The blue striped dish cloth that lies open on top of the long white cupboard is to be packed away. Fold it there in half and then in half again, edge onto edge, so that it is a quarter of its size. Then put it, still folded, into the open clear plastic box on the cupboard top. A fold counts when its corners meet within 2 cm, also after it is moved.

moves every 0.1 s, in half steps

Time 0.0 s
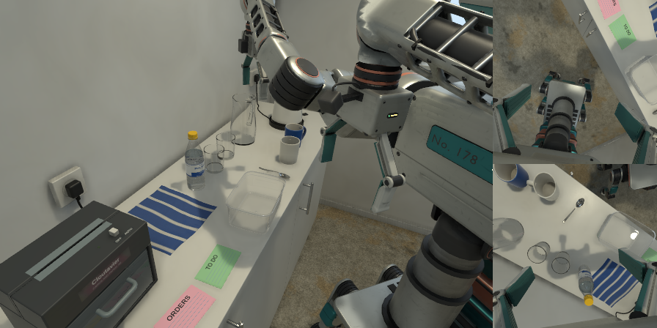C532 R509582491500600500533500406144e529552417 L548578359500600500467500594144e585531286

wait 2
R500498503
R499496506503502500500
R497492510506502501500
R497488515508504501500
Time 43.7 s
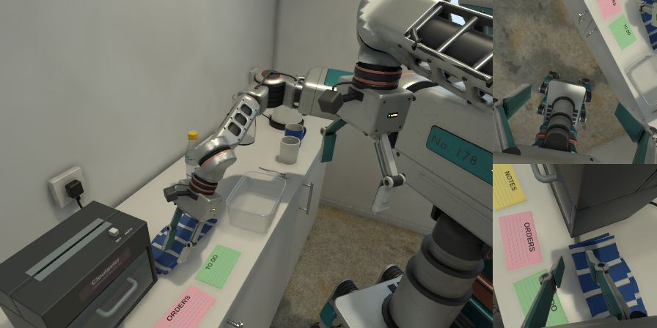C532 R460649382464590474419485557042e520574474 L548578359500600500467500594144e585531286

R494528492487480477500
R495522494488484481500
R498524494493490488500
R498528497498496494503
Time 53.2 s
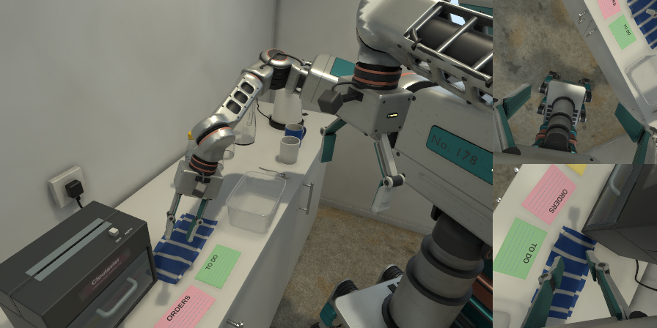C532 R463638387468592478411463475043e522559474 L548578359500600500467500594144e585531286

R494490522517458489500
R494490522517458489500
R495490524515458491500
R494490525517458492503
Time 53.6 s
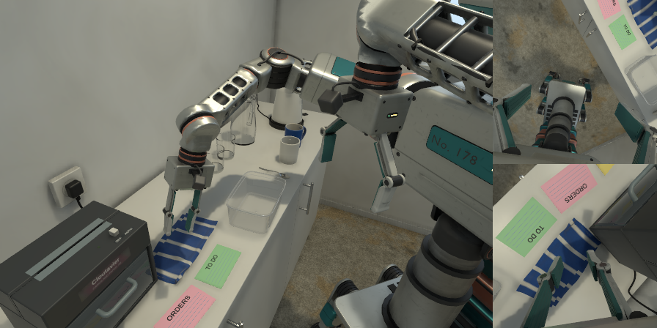C532 R462636391479596481419472449046e522558472 L548578359500600500467500594144e585531286

R494492528517460492500
R494492528517460489500
R494492525517458489500
R494490525517458489504
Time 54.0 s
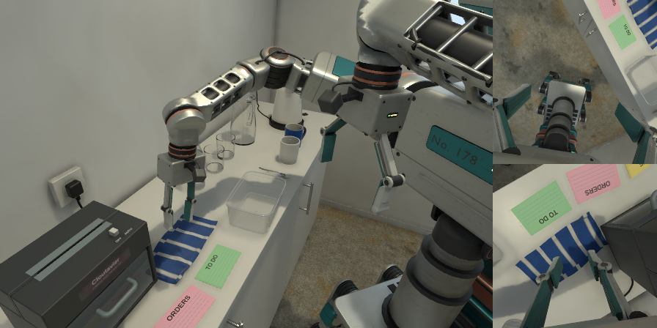C532 R461635396489598487433483428049e522557469 L548578359500600500467500594144e585531286

R492490526518458491500
R494490528515460491500
R494492525514462492500
R494492522512468493500
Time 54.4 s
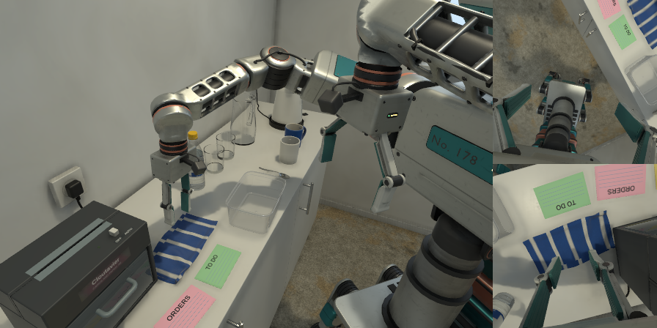C532 R460633401497600494453494412053e521555463 L548578359500600500467500594144e586531286

R497494515511476494500
R499496508508484497500
hold
R498500501
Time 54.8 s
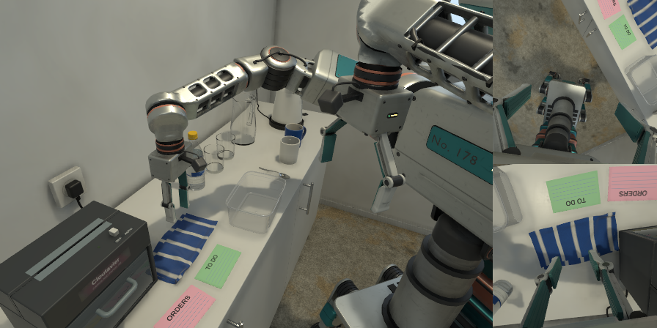C532 R459632403500600499464499407053e521555460 L548578359500600500467500594144e586531286

hold
hold
hold
R500520500
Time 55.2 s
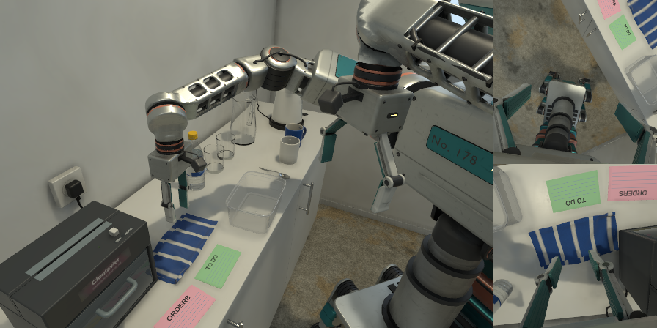C532 R459632403500600499464499407053e521555459 L548578359500600500467500594144e585531286

R499540498500498500500
R499570496500496500500
R498588494500494500500
R499596496
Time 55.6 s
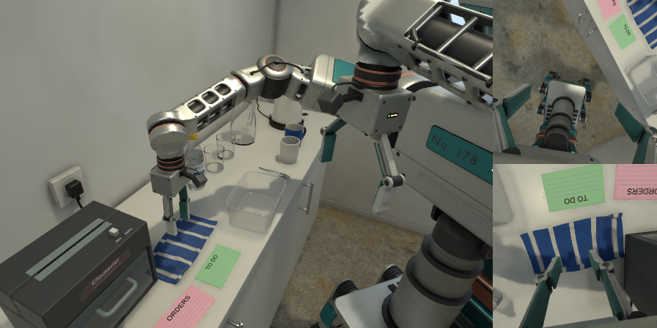C532 R459642402500600500466500406053e520560458 L548578359500600500467500594144e585531286

R499592498
R500574500
R500558500
R499542498
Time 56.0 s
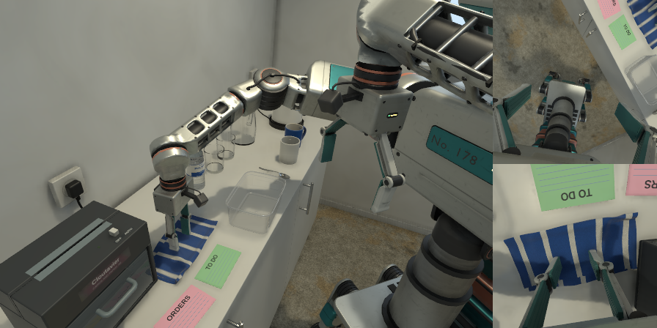C532 R459658402500600500466500406053e518568457 L548578359500600500467500594144e586531286

R500532500500500500492
R502520499
R506510498500500500483
R508506497
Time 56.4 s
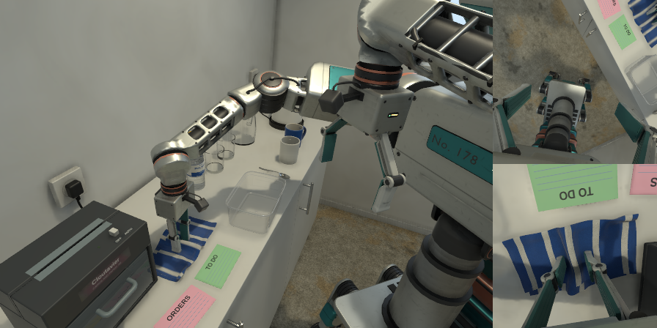C532 R459660402500600500466500406036e518570457 L548578359500600500467500594144e586531286

R509506498500500500490
R509506498
R509506498500500500490
R509506498
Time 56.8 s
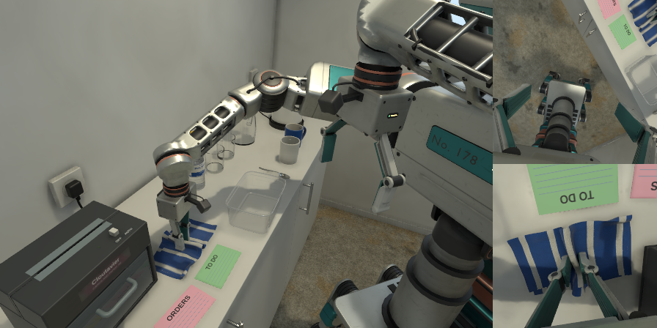C532 R460660401500600500466500406016e518570457 L548578359500600500467500594144e585531286

R509506498500500500492
R509506498
R507506500
R509506498
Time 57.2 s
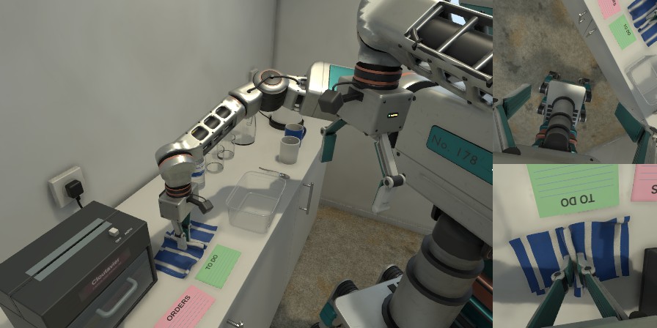C532 R461661401499600500466500406008e518570458 L548578359500600500467500594144e585531286

hold
R506492498
R504476499
R502450499
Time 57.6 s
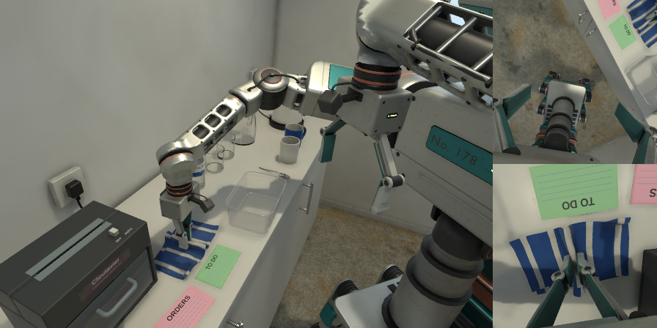C532 R462658401500600500466500406008e518569459 L548578359500600500467500594144e585531286

R499428498499500498495
R495416491
R488418481494500499500
R476424463490502500500
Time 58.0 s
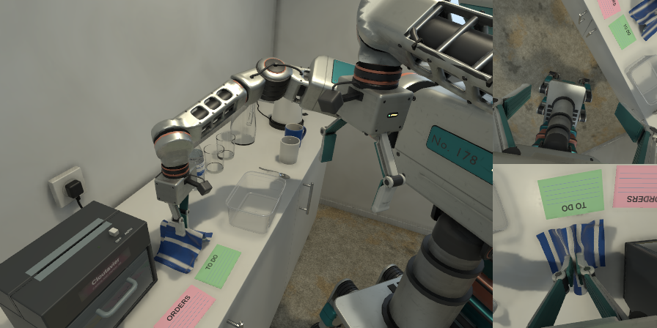C532 R461644398500600498466498406006e519562459 L548578359500600500467500594144e586531286

R466430453484504502500
R466446453486506501500
R474462462488504501500
R485482477
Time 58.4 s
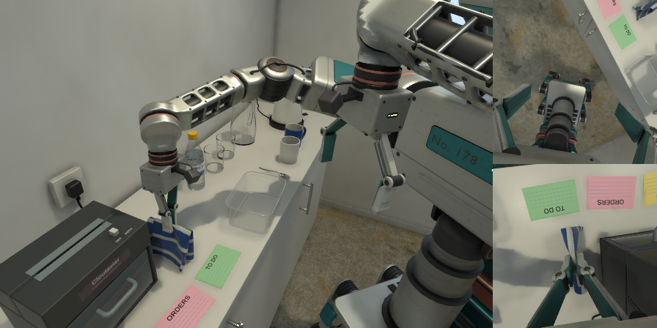C532 R456635391499599490464490407006e519560453 L548578359500600500467500594144e585531286

hold
R498500497498500501500
R498500501
hold
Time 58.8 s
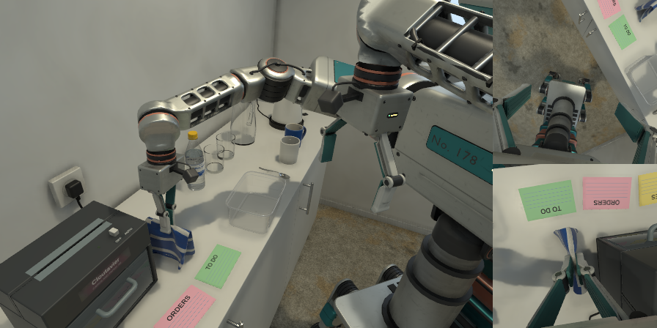C532 R455634390499599489464489407006e519560452 L548578359500600500467500594144e586531286

hold
hold
hold
hold
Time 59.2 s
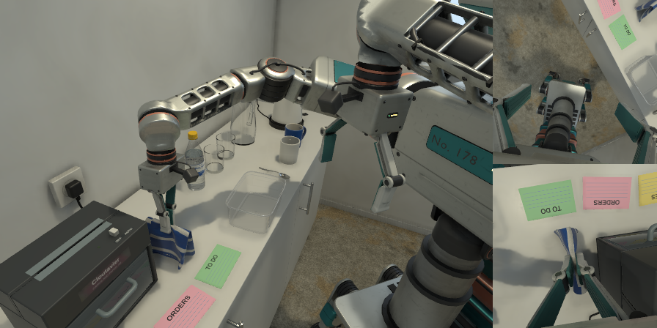C532 R455634390499599489464489407006e519560452 L548578359500600500467500594144e586531286

hold
hold
hold
hold
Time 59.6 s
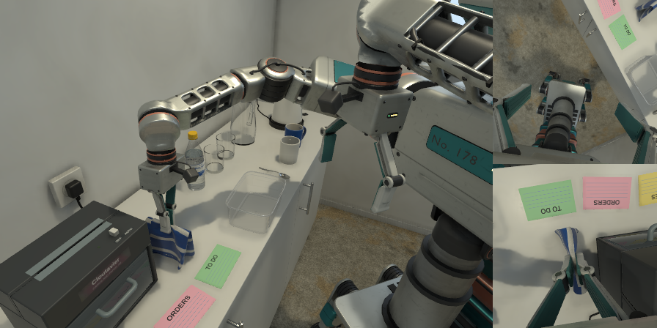C532 R455634390499599489464489407006e519560452 L548578359500600500467500594144e586531286

hold
hold
hold
hold
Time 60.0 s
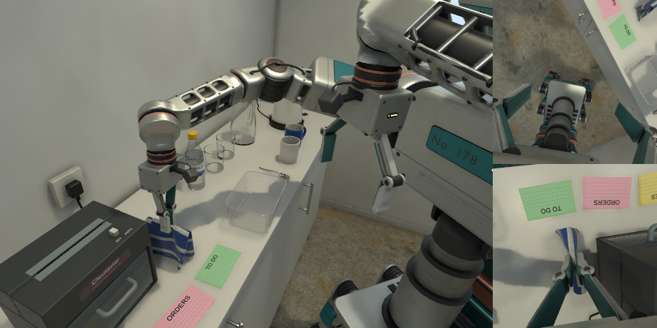C532 R455634390499599489464489407006e519560452 L548578359500600500467500594144e586531286

hold
hold
hold
hold
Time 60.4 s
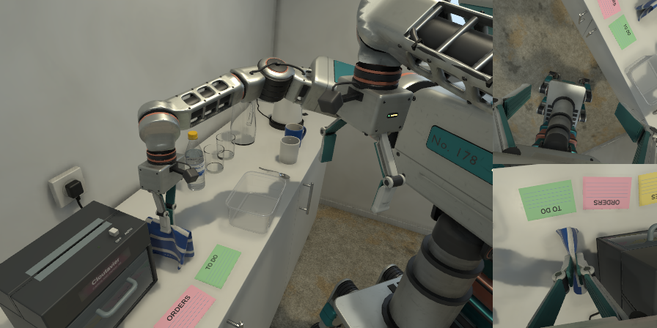C532 R455634390499599489464489407006e519560452 L548578359500600500467500594144e586531286

hold
R508506517494500505500
R515514536487500510500
R522522559479502516500e514496636
